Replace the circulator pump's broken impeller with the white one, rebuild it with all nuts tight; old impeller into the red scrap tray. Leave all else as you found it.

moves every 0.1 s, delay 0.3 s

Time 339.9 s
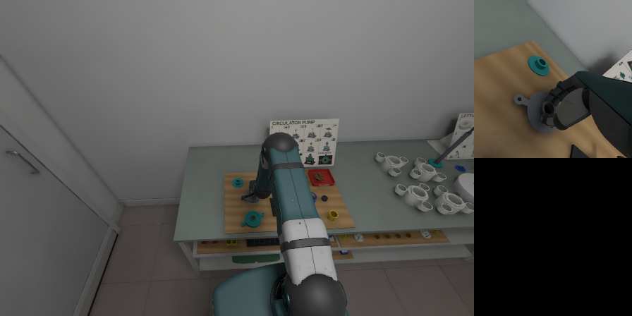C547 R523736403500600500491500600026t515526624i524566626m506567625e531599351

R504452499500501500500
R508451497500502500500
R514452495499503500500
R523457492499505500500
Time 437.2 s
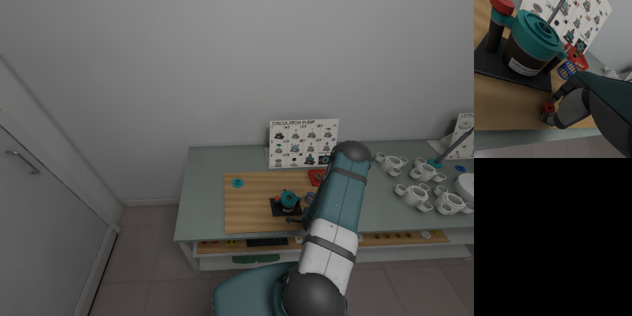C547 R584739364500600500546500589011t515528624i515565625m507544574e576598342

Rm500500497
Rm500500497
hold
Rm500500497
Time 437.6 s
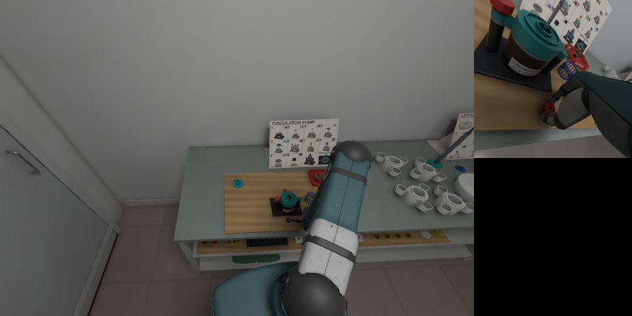C547 R584739364500600500546500589010t515529624i515565625m507544570e576598342

hold
Rm500500497
R500494500
R500486500
R500476500m500501499
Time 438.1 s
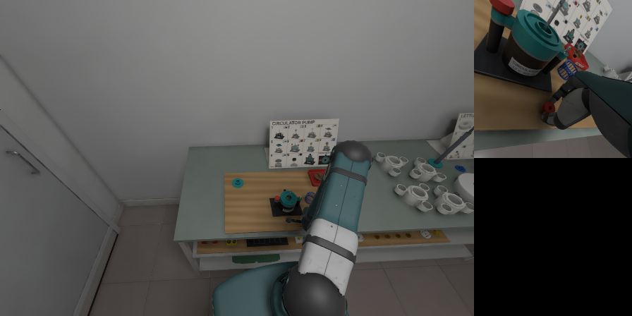C547 R584739364500600500546500589010t515529624i515565625m507544565e576598342

R500467500
R500460503
R499456508500499500500
R498462520500497500500
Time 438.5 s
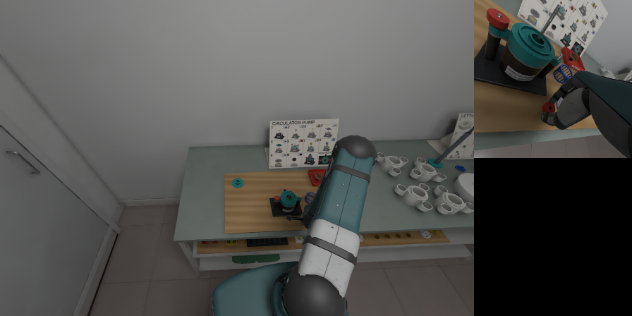C547 R584731364500600500546500589011t515529624i515565625m507545563e576593341

R497471534500495500500
R496483542499495500500
R495493543499495500500
R496498536500496500500
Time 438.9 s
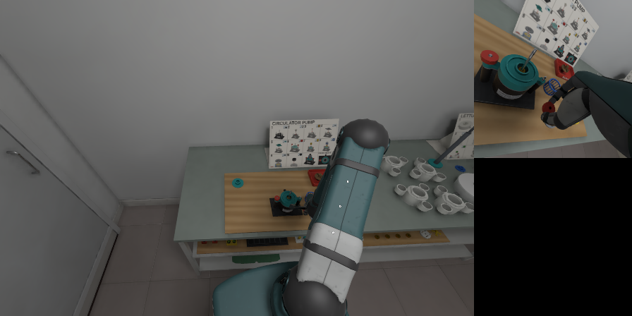C547 R583715370500600500544500590011t515529624i515565625m507545563e571576335

R497500525501497500500
R498500514
hold
hold
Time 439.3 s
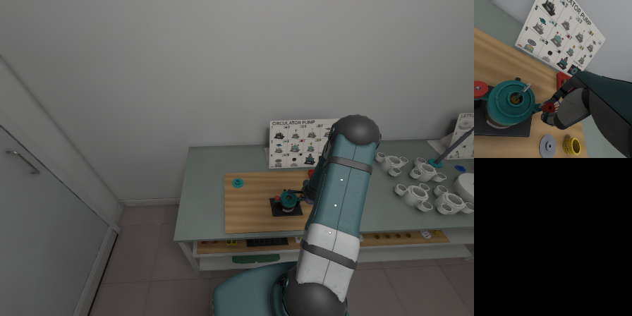C547 R582712386500600500538500593011t515529624i515565625m507545563e566574336

hold
R499504499
R499508498
R499509499
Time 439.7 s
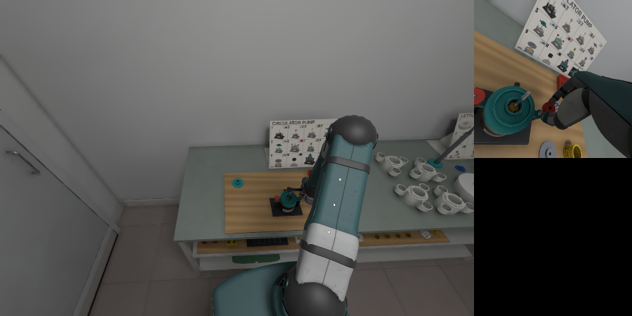C547 R582712388500600500537500593011t515529624i515565625m507545563e565575337

R500509500
R500508500
R500507500
R500504500
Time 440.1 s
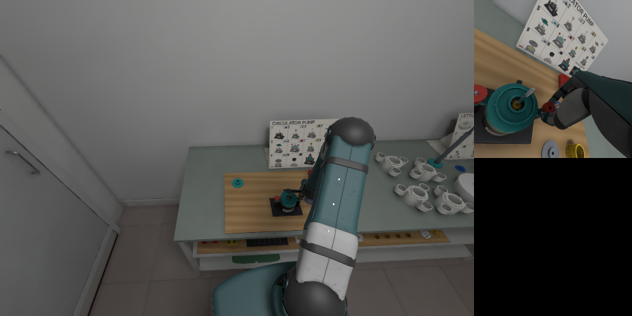C547 R581715388500600500537500593011t515529624i515565625m507545563e565577338

hold
hold
Rt501510497i502490497m500500501
Rt500500499i500500499m500500502
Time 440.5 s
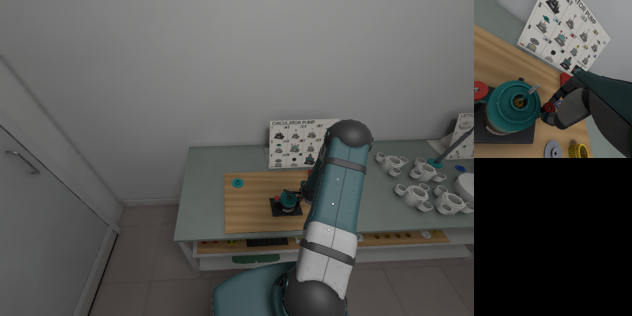C547 R581717388500600500537500593011t515529624i515565625m507545563e566579339

Rt500495500i500505500m500500503
Rt496496500i504504500
R500500500t490499500i510501500m500500502
Rt486504500i514496500m500500502
Rt486507500i512493500
Rt493509500i506492500m500500502
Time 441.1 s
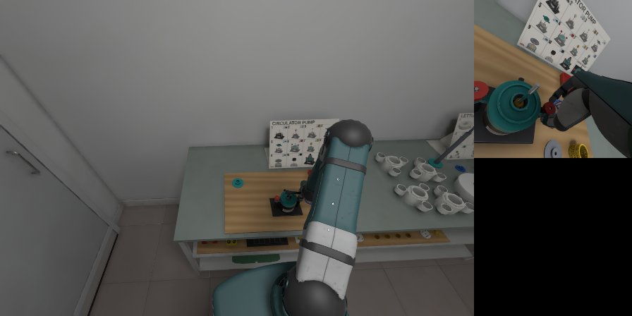C547 R581717388500600500537500593016t513526624i517569625m507545566e566579339

Rt502511500i499490499
Rt509512499i494488497
Rt511508500
Ri495493498m500500501
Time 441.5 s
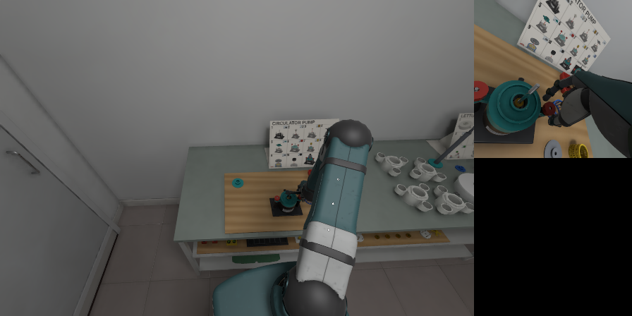C547 R581717388500600500537500593006t498533624i531561625m507545568e566579339

Rt510506499
Rt511507498i494494497
Rt512507498i494493497
Rt512508497i493493496
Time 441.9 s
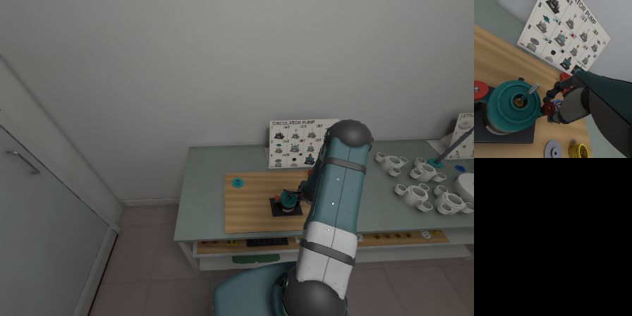C547 R581717388500600500537500593002t502535625i528559625m507545569e566579339

Rt512509497i493492497
Rt511511496
Rt510512496i497490497
Rt505500500i497501500
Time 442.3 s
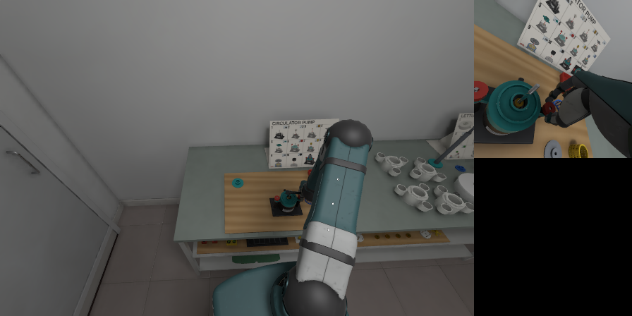C547 R581717388500600500537500593008t507531624i521563625m507545569e566579339

Rt504498500i498503500
Rt503495500i499505500
Rt500496500i501504500
Rt492498500i507501500
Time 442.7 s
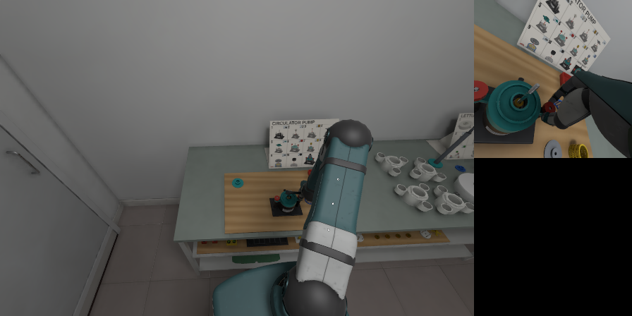C547 R581717388500600500537500593012t514529624i515565626m507545569e566580339

Rt486503500i513497500
Rt484507500i515493500
Rt489509499i510492499
Rt498510499i502491498
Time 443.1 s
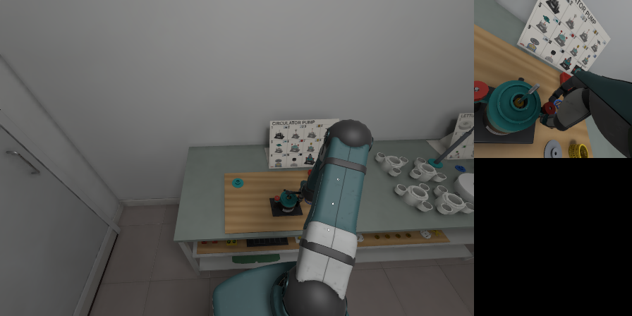C547 R581717388500600500537500593017t512525624i519569626m507545569e566579339

Rt506512499i495489498
Rt509512499i493488497
Rt510507499i495493498
Rt510507499
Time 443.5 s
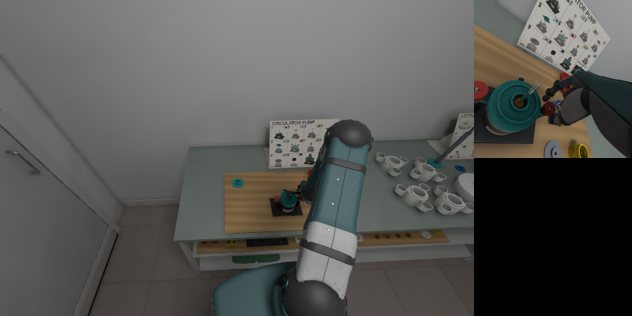C547 R581717388500600500537500593003t500534624i530559624m507545569e566579339

Rt511506499i495494497
Rt512507498i494494497
Rt512508498i493493497
Rt512509497i493492497
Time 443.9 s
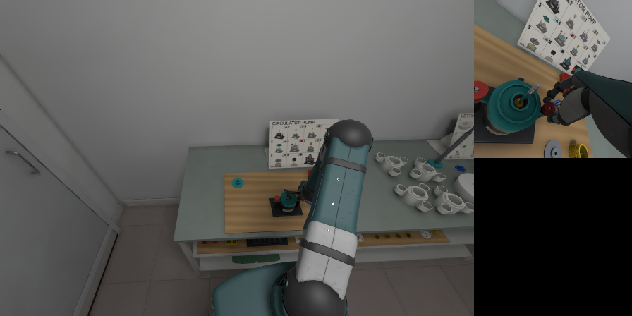C547 R581717388500600500537500593003t502534624i527559625m507545569e566579339

Rt511510497i494491497
Rt511512496
hold
Rt504499499i499502500
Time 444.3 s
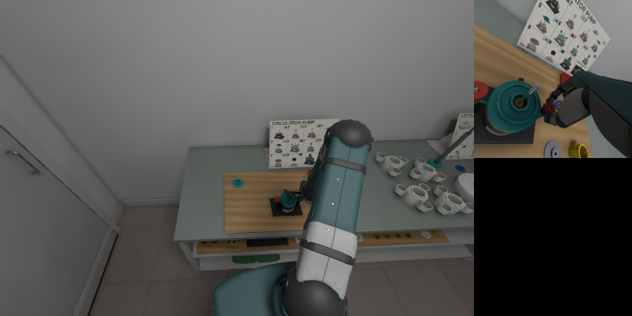C547 R581717388500600500537500593009t509530625i519563625m507545569e566579339

Rt502496500i498505500
Rt501496500i499505500
Rt495497500i504503500
Rt488501500i511499500
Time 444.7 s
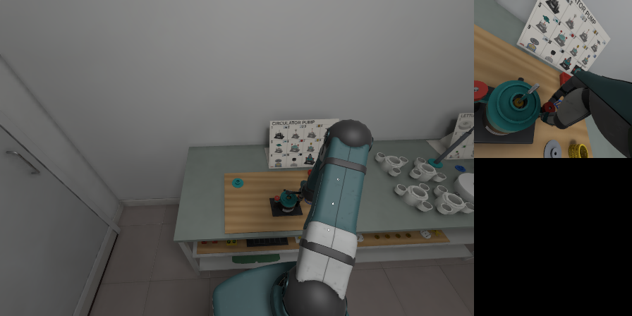C547 R581717388500600500537500593012t515528624i515566626m507545569e566579339

Rt484505500i515494500
Rt486508500i513493500
Rt494509500i505492499
Rt504511499i498490498
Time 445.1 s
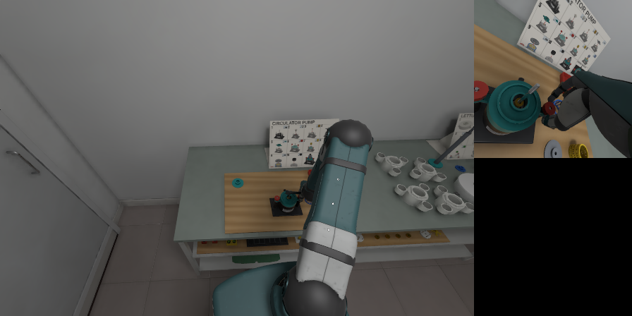C547 R581717388500600500537500593016t508526624i522568626m507545569e566579339

Rt509512499i493488497
Rt511508499
Ri495493498
Rt511506499i495493497
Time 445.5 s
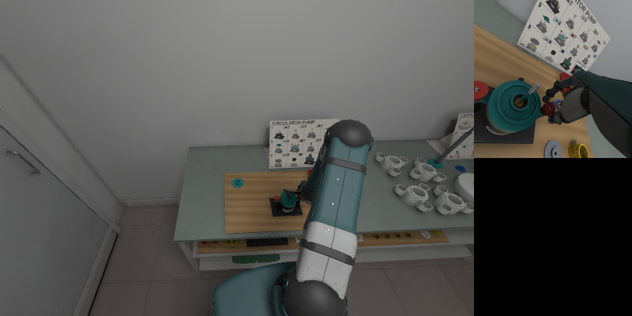C547 R581717388500600500537500593001t500535624i529558625m507545569e566579339

Rt511507498i494493497
Rt512508497i494493496
Rt512509497i494492497
Rt512510497i494491497
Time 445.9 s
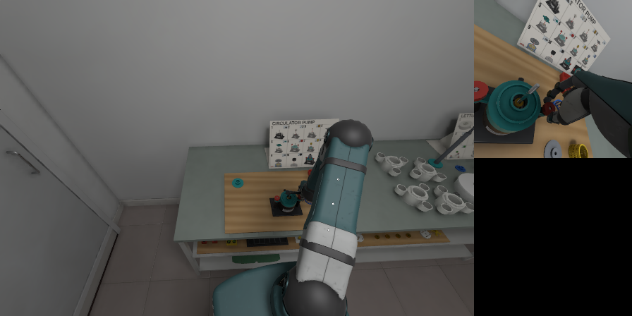C547 R581717388500600500537500593004t503533625i526560625m507545569e566579339

Rt511511497
Rt509512496
Rt505500499i498501499
Rt503497500i498504500
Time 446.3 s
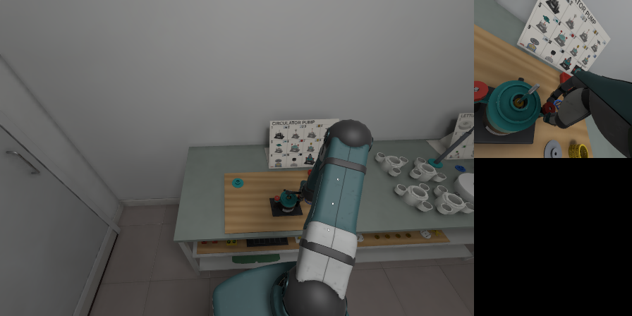C547 R581717388500600500537500593010t511530624i518564626m507545569e566580339

Rt502496500i498505500
Rt498497500i501504500
Rt491499500i508501500
Rt485504500i514496500
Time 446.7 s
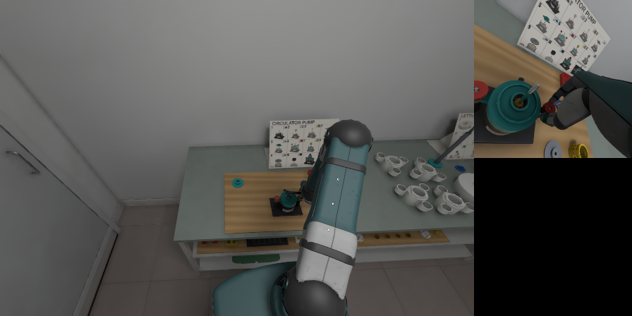C547 R581717388500600500537500593014t516528624i515567625m507545569e566580339

Rt484507500i515493500
Rt491509499i509492499
Rt500510499i500490498
Rt508512499i495488497
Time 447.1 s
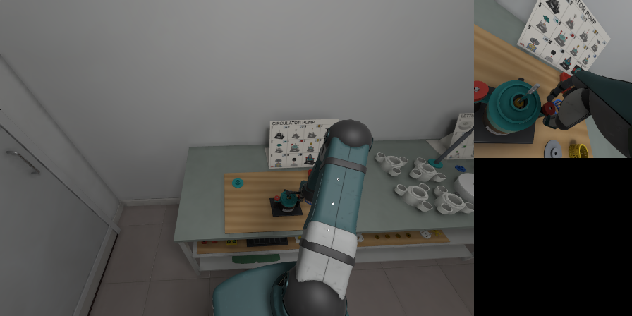C547 R581717388500600500537500593014t505527625i525567626m507545569e566579339

Rt509511499i493488497
Rt510507499i495493498
Rt511506499i495494498
Ri495494497
